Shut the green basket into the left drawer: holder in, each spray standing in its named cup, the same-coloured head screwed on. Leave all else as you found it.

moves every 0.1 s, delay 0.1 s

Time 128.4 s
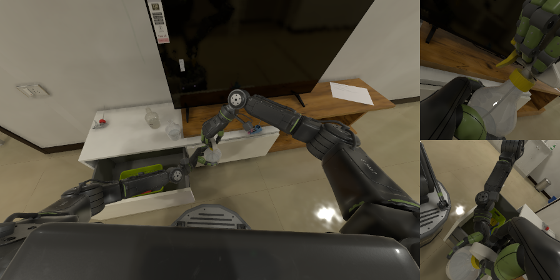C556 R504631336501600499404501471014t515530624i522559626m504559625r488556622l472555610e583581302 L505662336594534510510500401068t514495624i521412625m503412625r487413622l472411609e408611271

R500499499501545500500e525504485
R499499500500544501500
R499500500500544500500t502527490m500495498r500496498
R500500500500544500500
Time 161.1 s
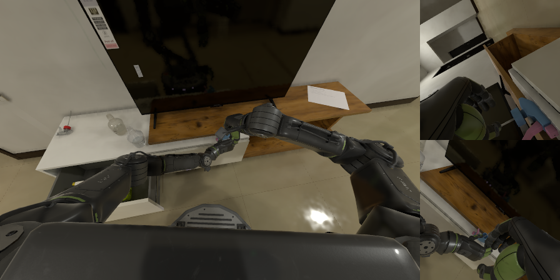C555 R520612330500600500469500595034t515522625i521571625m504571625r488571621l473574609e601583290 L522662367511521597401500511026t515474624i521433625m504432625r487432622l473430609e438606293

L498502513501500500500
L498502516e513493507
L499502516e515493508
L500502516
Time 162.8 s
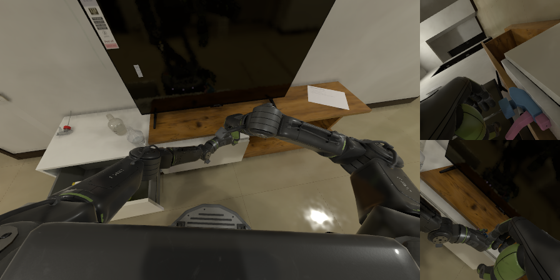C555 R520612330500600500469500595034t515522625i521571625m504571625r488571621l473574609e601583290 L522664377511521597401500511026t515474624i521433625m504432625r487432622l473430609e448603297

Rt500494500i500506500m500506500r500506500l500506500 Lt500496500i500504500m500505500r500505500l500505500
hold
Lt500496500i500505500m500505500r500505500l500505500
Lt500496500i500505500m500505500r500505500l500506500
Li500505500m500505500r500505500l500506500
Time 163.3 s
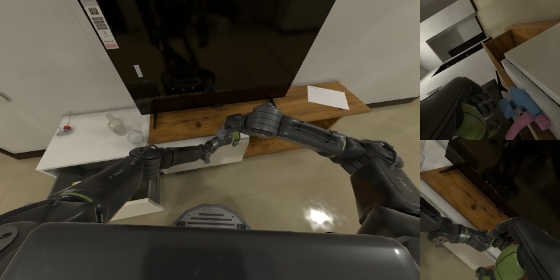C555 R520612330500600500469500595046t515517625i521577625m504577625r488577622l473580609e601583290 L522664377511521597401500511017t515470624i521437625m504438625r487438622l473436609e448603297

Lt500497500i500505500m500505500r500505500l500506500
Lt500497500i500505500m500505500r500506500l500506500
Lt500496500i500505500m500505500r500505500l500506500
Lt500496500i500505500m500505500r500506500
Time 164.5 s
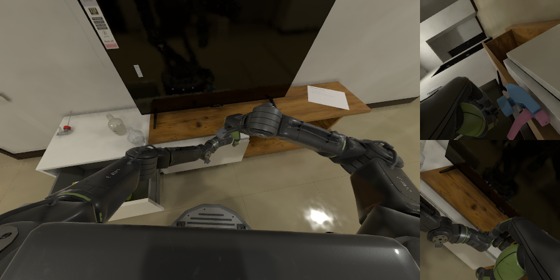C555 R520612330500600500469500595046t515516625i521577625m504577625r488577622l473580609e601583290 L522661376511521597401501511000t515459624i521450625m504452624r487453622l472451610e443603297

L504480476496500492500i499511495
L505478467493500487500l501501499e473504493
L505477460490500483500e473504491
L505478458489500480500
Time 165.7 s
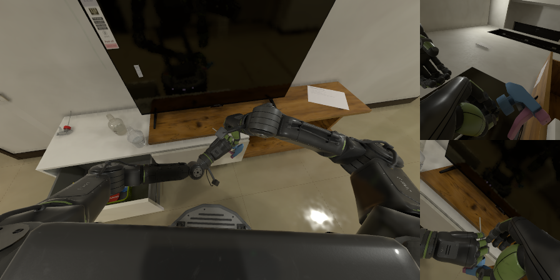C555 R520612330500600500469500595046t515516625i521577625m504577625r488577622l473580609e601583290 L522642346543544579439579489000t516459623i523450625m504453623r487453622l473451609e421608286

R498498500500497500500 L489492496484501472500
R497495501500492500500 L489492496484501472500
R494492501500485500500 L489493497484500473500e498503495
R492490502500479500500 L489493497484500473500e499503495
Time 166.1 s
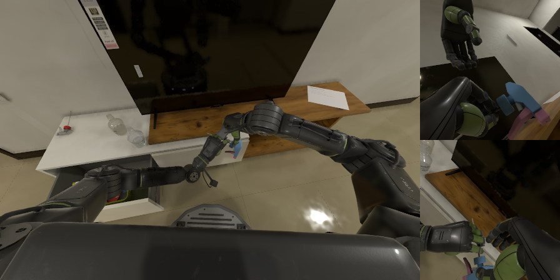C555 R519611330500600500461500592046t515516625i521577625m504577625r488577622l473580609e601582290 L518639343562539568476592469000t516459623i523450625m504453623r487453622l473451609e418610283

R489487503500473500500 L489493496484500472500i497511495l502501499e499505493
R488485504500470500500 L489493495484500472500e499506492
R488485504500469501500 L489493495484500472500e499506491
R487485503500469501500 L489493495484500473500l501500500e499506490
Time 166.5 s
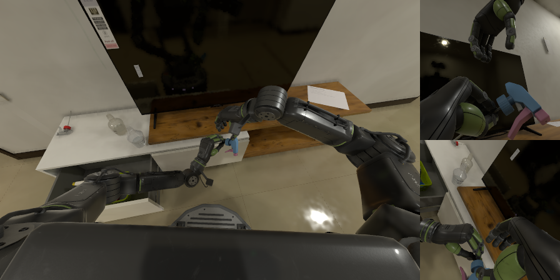C555 R514605332500600500423500564046t515516625i521577625m504577625r488577622l473580609e602576293 L513635341577523559518582445000t516458623i521450625m504453623r487453622l474451609e417612279

R487485503500468500500 L489492495484500473500e499506490
R487485504500468500500 L489492494484500473500e499506490
R488485504500469501500 L489493495485500473500e499506490
R488485503500469500500 L489493494485500473500t501485494i499511496l500501499e499506490
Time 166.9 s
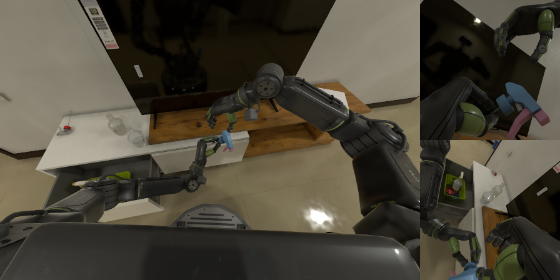C555 R508599334500600499402500521046t515516625i521577625m504577625r488577622l473580609e596572298 L509632339583504556546553429000t516458623i521450625m504453623r487453622l474450609e417614275

R488485503501469500500 L490493494484500473500e498505490
R489487503501472500500 L490493495485500474500e498504490
R491489503500477500500 L492494495487500476500l500499500e498504491
R494492501500484500500 L494495495489500481500
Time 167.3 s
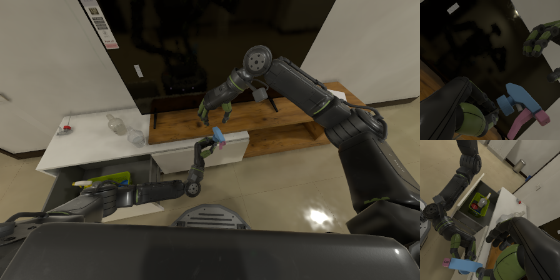C555 R504594335500600500402500480046t515516625i521577625m504577625r488577622l473580609e586569305 L505629337580484557559515421000t515458623i521449626m504453623r487453622l473450609e416616270

R497496500500492500500 L496496496493500488500
R499498500500497500500 L498497498496500494500
R500499500500499500500 L499498499499500497500
hold
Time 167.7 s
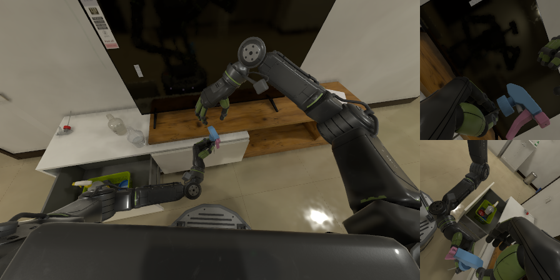C555 R503593336500600499404500472046t515516625i521577625m504577625r488577622l473580609e583568306 L503627336578478559560501420000t515458623i521450626m504453623r487453622l473448609e415617269

R500499499
L500499500500500501500
hold
hold
hold
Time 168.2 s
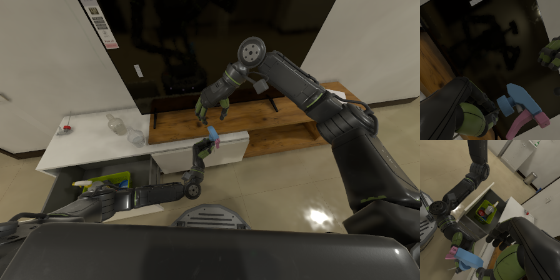C555 R503593336500600500404500472046t515516625i521577625m504577625r488577622l473580609e583568306 L503627336578478559560502420000t515458623i521450626m504453623r487453622l473448609e415617269

L501499499
hold
L501499499
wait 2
R500502499501499500500
R499505499501497499500
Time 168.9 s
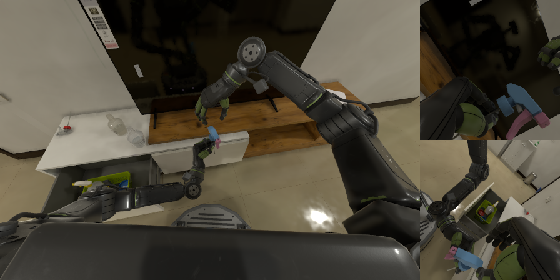C555 R503593336500600499404500473046t515516625i521577625m504577625r488577622l473580609e583568306 L504627336578478559560502420000t515458623i521450626m504453623r487453622l473448609e416617269

R498511499500496498500
R497516499500495497500 Lt500486494i499512494l499501500
R497519499501494497500
R498520499501495497500
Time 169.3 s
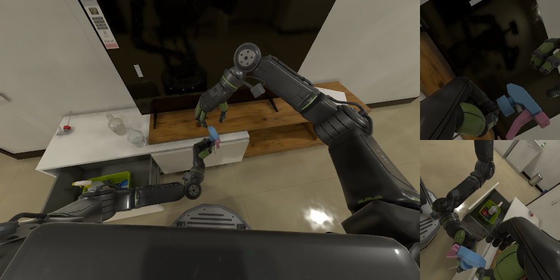C555 R502598336503600500406503467046t515516625i521577625m504577625r488577622l473580609e581570306 L504627336578478559560502420000t515458623i520450625m504453623r487453622l473448609e416617269

R499520499500497498500
R500519499500498500500 Li500511496l501502499
R501516499
R501513499
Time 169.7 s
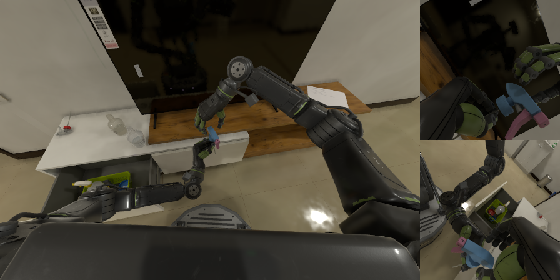C555 R502607336505600501408505462046t515516625i521577625m504577625r488577622l473580609e579574306 L504627336578478559560502420000t515458623i520450625m504453623r487453622l472449609e416617269

R501509499
R501505500
hold
R500500499
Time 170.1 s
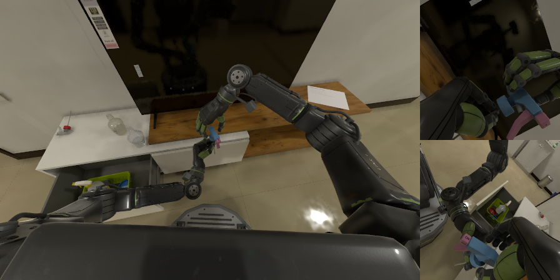C555 R502611336505600501408505462046t515516625i521577625m504577625r488577622l473580609e580576305 L504627336578478559560502420000t515459623i522450625m504453623r487453622l472449609e416617269

hold
hold
Rt500508500i500495500m500495500r500495500l500496500
hold
Ri500495500r500495500l500496500
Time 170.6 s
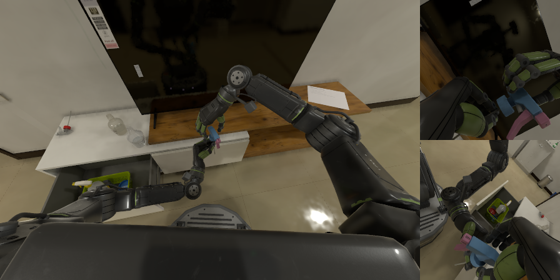C555 R502612336505600501408505462040t515520625i521575625m504575625r488575622l473578609e580576305 L504627336578478559560502420000t515459623i522450625m504453623r487453622l472449609e416617269

Rt500506500i500495500m500495500r500495500l500496500
Rt500505500i500495500r500495500l500496500
Rt500505500i500495500m500495500r500495500l500496500
Rt500505500i500495500m500495500r500495500l500496500
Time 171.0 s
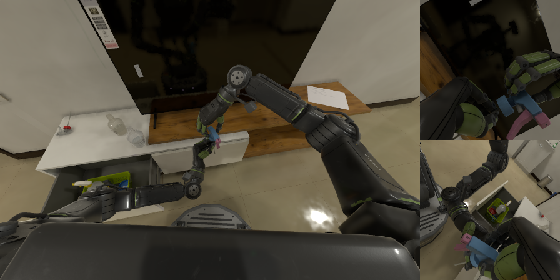C555 R502612336505600501408505462027t515527625i521568626m504569625r488569622l473573609e580576305 L504627336578478559560502420000t515459623i522450625m504453623r487453622l472449609e416617269

Rt500505500i500495500m500495500r500495500l500495500
Rt500505500i500494500m500495500r500495500l500495500
Rt500500499i500494500m500495500r500495500l500495500
Ri500499499m500495500r500495500l500495500
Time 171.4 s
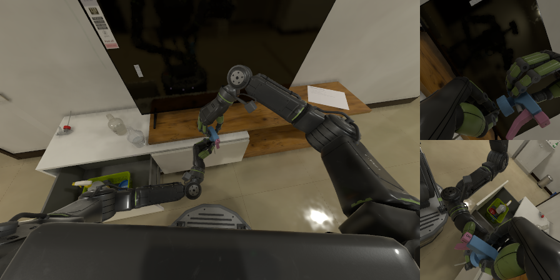C555 R502611336505600501408505462018t516531625i521563626m504564625r488563622l473567609e580576305 L504627336578478559560502420000t515459623i522450625m504453623r487453622l472449609e416617269

Ri500500499m500495500r500501500l500495500
Rt500505499i499497499m501500500r500499500l500492500 Ll502501500
Rt500514497i499492499m500499499r500498499
Rt501521494i499488497m500497498
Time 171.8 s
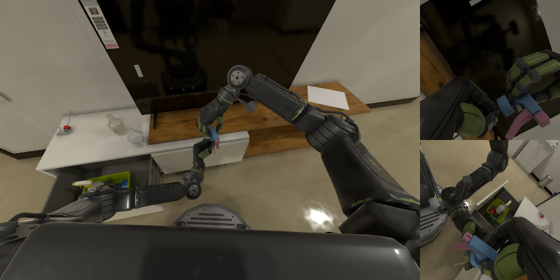C555 R502612336505600501408505462017t516529624i521561625m504561626r488561622l473560609e580576305 L504627336578478559560502420000t515459623i522450625m504453623r487453622l473449609e416617269

Rt501523492i500487496m500495497r500497499
Ri500486495m501494497
hold
hold
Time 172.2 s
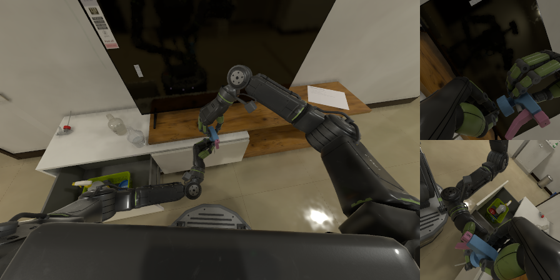C555 R502612336505600501408505462014t516532624i522561626m504561625r488561622l473557609e580576305 L504627336578478559560502420000t515459623i522450625m504453623r487453622l473449609e416617269

Rm500494498
Lt502486495i498512494l500501500
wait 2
Lt500493498i499506498m500501500
Lt499500500i500500501m500499500l501500500
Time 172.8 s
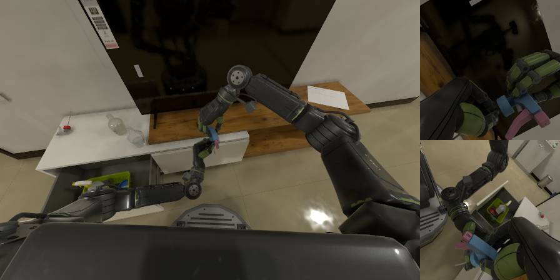C555 R502611336505600501408505462014t516532624i522561626m504561625r488561622l473557609e580576305 L504627336578478559560502420000t515459623i522451625m504453623r487453622l473449609e416617269

Lt500502500i500498500m500498500r500498500l500498500
Lt500504500i500496500m500495500r500495500l500495500
Lt500511500i501487500m500487501r499484500l500488500
Lt500525500i500477500m500475502r500475501l500476500
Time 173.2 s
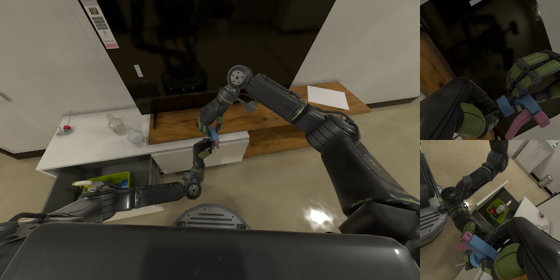C555 R502612336505600501408505462014t516532624i522561626m504561625r488561622l473557609e580576305 L504627336578478559560502420000t515461624i522448625m504451623r487451622l473447609e416617269

Lt500533501i499468500m500466502r499466500l500474501
Lt500538500i499465500m500465501r501464500l497467496
Lt500529499i499468498m500472501r501469499l498472493
Lm500478499r501479499l501483494
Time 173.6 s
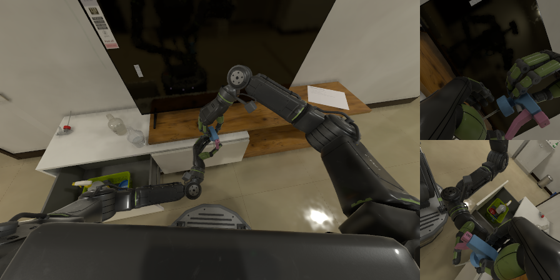C555 R502612336505600501408505462014t516532624i522561626m504561625r488561622l473557609e580576305 L504627336578478559560502420076t515501625i521409626m504411626r487409623l471411609e416617269

Lt500506498r500489499l501490495
hold
Rt501521493i498485495 Li500499500
Lt500501500
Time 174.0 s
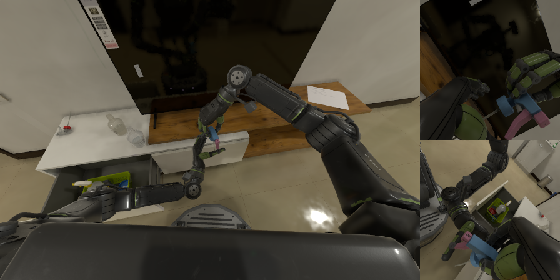C555 R502612336505600501408505462014t516532624i522561626m504561625r488561622l473557609e580576305 L504627336578478559560502420096t515511623i521395624m504394625r487394622l472396602e416617269

hold
hold
hold
hold
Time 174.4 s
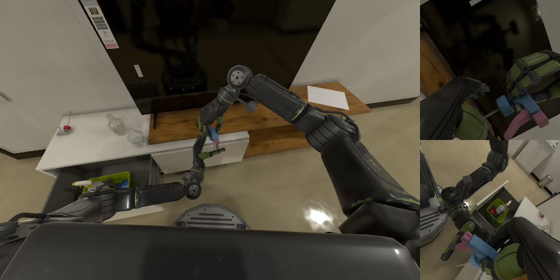C555 R502612336505600501408505462014t516531624i520561626m504561625r488560621l473557609e580576305 L504627336578478559560502420096t515512623i521394624m504394625r487393622l472396602e416617269

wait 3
L499499499
L497500497
L493501494
L488502490
L482504486
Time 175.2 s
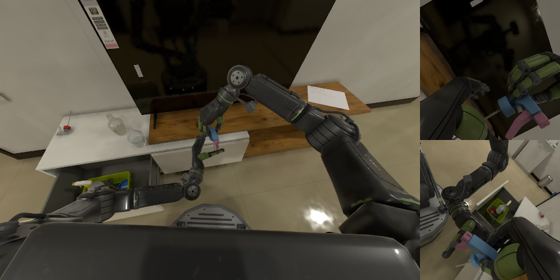C555 R502612336505600501408505462014t516531624i520561626m504561625r488560621l473557609e580576305 L502628335578478559560502420096t515512623i521394624m504394625r487393622l472396602e414617268

L475506485499499500500
Rt500521493i500485494m500495498 L469507486498497501500e478492489
L464508490496494503500e477490488
R500498499 L460509493494492504500e476489486
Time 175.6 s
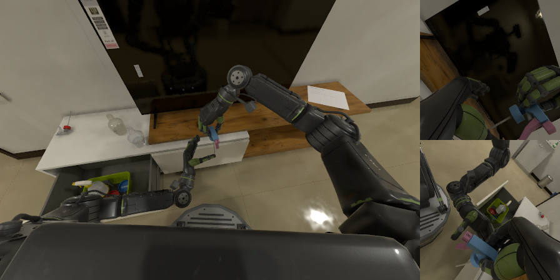C555 R502612336505600501408505462014t516531625i521560626m504561625r488560621l473557609e580576305 L489631329576481562563500422096t515512623i521394624m504394625r487393622l472396602e403613262

R500494499500499500500 L456510495494491504500e476488485
R501488500500498500500 L454511496493490504500e477486486
R502478500500496501500 L454510497493489504500e479485487
R504468500499494503500 L454510497493489505500e480485488
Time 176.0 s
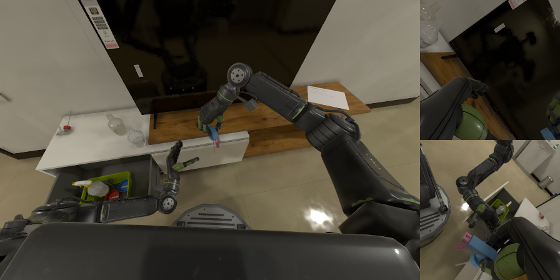C555 R502609336505600501408505460015t515531625i521560626m504560625r488560621l473557609e580575306 L472636327569491572572497431096t515512623i521394624m504394625r487393622l472396602e395609257

R504464500499493503500 L454511498492489505500e481485490
R504466501499494502500 L454511498492489504500e483485491
R503474500499495502500 L455510499493489504500
R502485500 L456511502493490504500
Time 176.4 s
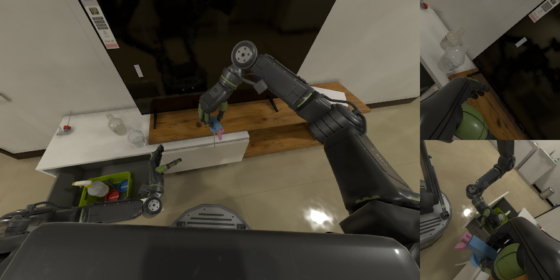C555 R504594336501600500413501451015t515531625i521560626m504560625r488560621l473557609e578568308 L449642326555506584584495446096t515512623i521394624m504394625r487393622l472396602e385600251

R501493500 L457512506494491504500
R501497500 L457514509494492504500
L458515512494492504500
L458515514495492504500e495491504
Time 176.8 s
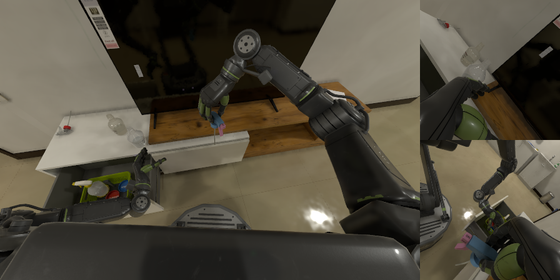C555 R504591336500600499413500450015t515531625i521560626m504560625r488560621l473557609e578567308 L429649330543517589590496458096t515512623i521394624m504394625r487393622l472396602e381595250

L459514515495493503500
L458514516495493503500
L459515515495493503500
L459515515495493504500
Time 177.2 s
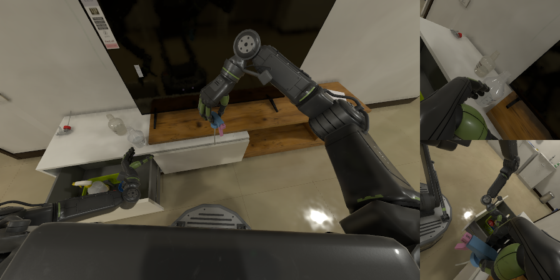C555 R504591336500600499413500450015t515531625i521560626m504560625r488560621l473557609e578567308 L412655336533524591594497467096t515512623i521394624m504394625r487393622l472396602e380593251

L462513514495493503500
L466511513495493502500
L473509510496495502500
L482506506498497502500e501500506
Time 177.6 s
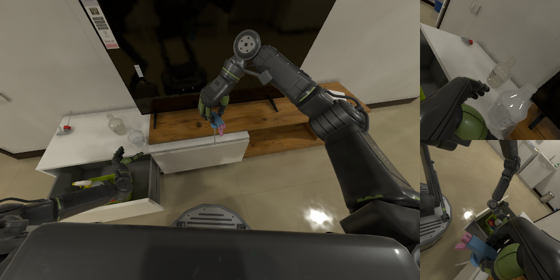C555 R504591336500600499413500450015t515531625i521560626m504560625r488560621l473557609e579567308 L395662342523532592597499477096t515512623i521394624m504394625r487393622l472396602e380593253

L491502503499498501500
L497499501
hold
Ri499485494m500496499
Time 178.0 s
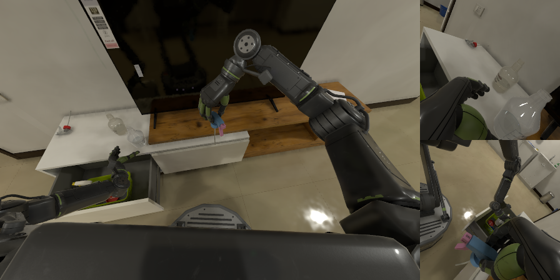C555 R504591336500600499413500450015t515531625i521560626m504560625r488560621l473557609e579567308 L389664344519534592598500480096t515512623i521394624m504394625r487393622l472396602e381592254

hold
L501499501
L501500504
L502502510
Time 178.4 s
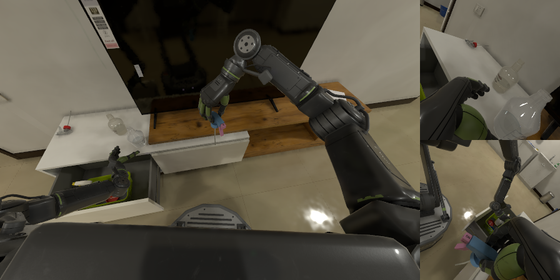C555 R504591336500600499413500450015t515531625i522560625m504561625r487560622l473557609e579567308 L389664344519534592598500480096t515512623i521394624m504394625r487393622l472396602e381593254

L502503516
L503504520
L504504524
L505503526
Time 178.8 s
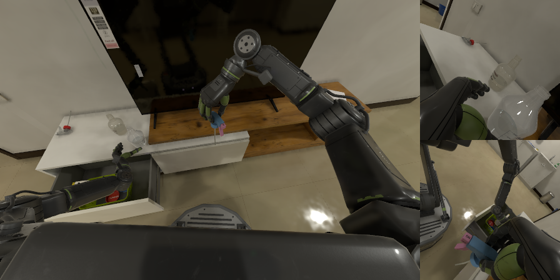C555 R504591336500600499413500450015t515531625i522560625m504561625r487560622l473557609e578567308 L390666353519534592598499480096t515512623i521394624m504394625r487393622l472396602e385597259

L506501526
L506500524
L505500522
L504500519
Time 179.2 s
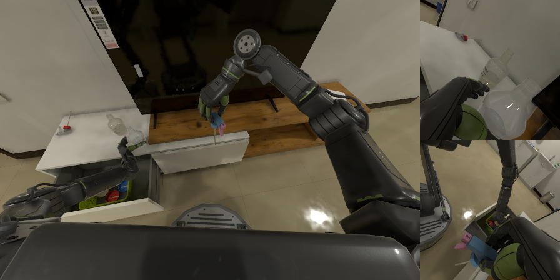C555 R504591336500600499413500450015t515531625i522560625m504561625r487560622l473557609e578567308 L392667363519534592598499480096t515512623i521394624m504394625r487393622l472396602e390600263

L504499516e509502513
L503498511
L502498507
L501498503
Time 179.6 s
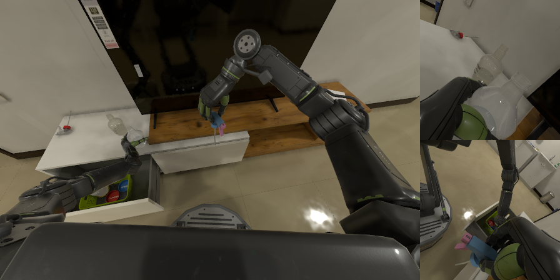C556 R504591336500600499413500450015t515531625i522560625m504561625r487560622l473557609e578567308 L393667369519534592598500480096t515512623i521394624m504394625r487393622l472396602e394601268

hold
hold
Lt500495501i500508501m500505500r500505500l501503502
Li500509501
